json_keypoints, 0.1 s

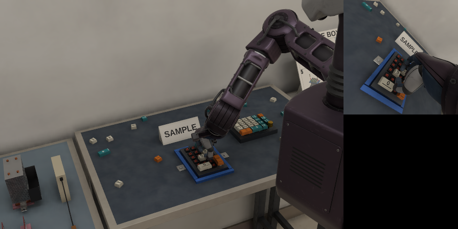R 448 -34 42, -5 1 -100, 96 -27 -5, 10, tips 14 23 91, 15 56 92, 5 36 60, -8 34 53, -18 33 48. Base. Camera -265 585 758, 69 -50 -52, -60 -80 -4
{"arm": {"points": [453.6, -35.3, 161.8, 433.5, -30.1, 42.6, 462.6, -38.2, 41.2], "thumb": [14.3, 23.1, 90.7], "index": [14.8, 55.7, 92.0], "middle": [5.3, 36.3, 59.7], "ring": [-8.1, 34.1, 52.9], "little": [-17.9, 32.9, 47.8]}, "base": [0.0, 0.0, 0.000]}

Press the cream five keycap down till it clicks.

{"arm": {"points": [454.0, -37.7, 161.5, 424.5, -29.2, 44.6, 453.3, -37.3, 40.6], "thumb": [14.3, 23.6, 90.7], "index": [14.8, 55.9, 92.0], "middle": [5.3, 36.4, 62.2], "ring": [-8.1, 33.4, 54.1], "little": [-17.9, 32.4, 49.0]}, "base": [0.1, 0.1, 0.000]}
